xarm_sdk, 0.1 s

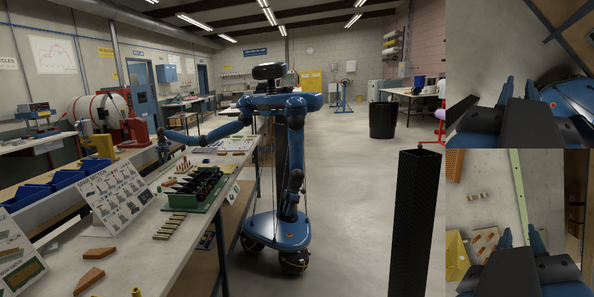R 617 -595 880, 15 9 -98, 50 -87 0, 36. L 423 351 673, 31 -14 -94, -43 -90 0, 27. Base. Camera 1598 1117 1434, -66 -71 -25, -71 70 -9
right.set_servo_cartesian([617.2, -594.7, 880.0, -179.9, -10.1, 29.9])
right.set_gripper_position(325)
left.set_servo_cartesian([423.4, 350.6, 672.6, -179.8, -19.9, -25.3])
left.set_gripper_position(240)
base.move(0.0, 0.0, 0.0)

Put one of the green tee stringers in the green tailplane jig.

right.set_servo_cartesian([619.3, -596.0, 874.6, -180.0, -10.1, 29.9])
left.set_servo_cartesian([423.4, 350.6, 672.3, -179.8, -19.9, -25.3])
base.move(0.0, 0.1, 0.0)
